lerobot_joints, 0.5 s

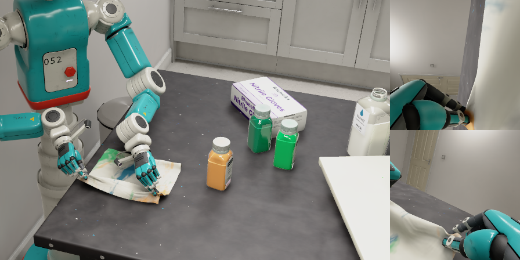R joints 35 34 -68 116 -28 -73 122, 384 -50 28, 59 40 -70, 77 -54 34, 0, tips 11 33 82, 10 43 82, 4 29 45, -7 27 40, -14 27 36. L joints 49 15 -49 73 -6 -44 17, 512 66 27, 55 30 -78, -77 54 -34, 0, tips 8 -26 83, 11 -34 83, 4 -29 45, -7 -27 40, -14 -27 36. Torso joints 295. Camera 1472 -399 888, -72 43 -54, 49 87 3
{"right_j1.pos": 35.3, "right_j2.pos": 34.5, "right_j3.pos": -68.4, "right_j4.pos": 115.5, "right_j5.pos": -28.0, "right_j6.pos": -72.6, "right_j7.pos": 121.9, "right_grip.pos": 0, "right_thumb_x.pos": 10.8, "right_thumb_y.pos": 33.0, "right_thumb_z.pos": 81.7, "right_index_x.pos": 10.0, "right_index_y.pos": 43.0, "right_index_z.pos": 82.5, "right_middle_x.pos": 4.0, "right_middle_y.pos": 29.4, "right_middle_z.pos": 44.7, "right_ring_x.pos": -6.5, "right_ring_y.pos": 26.9, "right_ring_z.pos": 39.7, "right_little_x.pos": -14.3, "right_little_y.pos": 26.5, "right_little_z.pos": 35.8, "left_j1.pos": 49.4, "left_j2.pos": 15.2, "left_j3.pos": -49.5, "left_j4.pos": 73.1, "left_j5.pos": -6.1, "left_j6.pos": -43.5, "left_j7.pos": 17.0, "left_grip.pos": 0, "left_thumb_x.pos": 7.6, "left_thumb_y.pos": -26.4, "left_thumb_z.pos": 83.1, "left_index_x.pos": 10.9, "left_index_y.pos": -34.2, "left_index_z.pos": 83.0, "left_middle_x.pos": 4.2, "left_middle_y.pos": -29.0, "left_middle_z.pos": 44.6, "left_ring_x.pos": -6.9, "left_ring_y.pos": -27.4, "left_ring_z.pos": 39.8, "left_little_x.pos": -14.2, "left_little_y.pos": -26.5, "left_little_z.pos": 36.2, "t1.pos": 295.4}

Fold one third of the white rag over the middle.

{"right_j1.pos": 35.5, "right_j2.pos": 28.8, "right_j3.pos": -77.4, "right_j4.pos": 114.0, "right_j5.pos": -45.8, "right_j6.pos": -81.9, "right_j7.pos": 115.7, "right_grip.pos": 0, "right_thumb_x.pos": 10.3, "right_thumb_y.pos": 39.2, "right_thumb_z.pos": 79.3, "right_index_x.pos": 10.8, "right_index_y.pos": 37.9, "right_index_z.pos": 81.1, "right_middle_x.pos": 4.0, "right_middle_y.pos": 29.3, "right_middle_z.pos": 44.4, "right_ring_x.pos": -6.6, "right_ring_y.pos": 27.0, "right_ring_z.pos": 39.7, "right_little_x.pos": -14.0, "right_little_y.pos": 26.5, "right_little_z.pos": 35.7, "left_j1.pos": 35.5, "left_j2.pos": 20.7, "left_j3.pos": -39.0, "left_j4.pos": 85.3, "left_j5.pos": -19.2, "left_j6.pos": -30.8, "left_j7.pos": 30.7, "left_grip.pos": 0, "left_thumb_x.pos": 10.7, "left_thumb_y.pos": -37.4, "left_thumb_z.pos": 80.3, "left_index_x.pos": 12.2, "left_index_y.pos": -24.3, "left_index_z.pos": 79.9, "left_middle_x.pos": 4.2, "left_middle_y.pos": -28.9, "left_middle_z.pos": 44.4, "left_ring_x.pos": -7.1, "left_ring_y.pos": -27.5, "left_ring_z.pos": 39.8, "left_little_x.pos": -13.8, "left_little_y.pos": -26.6, "left_little_z.pos": 36.1, "t1.pos": 295.7}
